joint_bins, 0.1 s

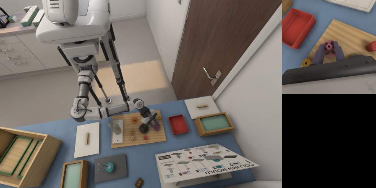R joints 12 87 -100 112 -142 63 75, 687 421 29, 55 47 -69, 65 -76 0, 29. Torso joints 664. Base. Camera 984 314 932, -55 3 -83, 15 99 -5

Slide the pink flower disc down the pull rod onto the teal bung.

128 128 128 128 128 128 128 0 128 128 128 128
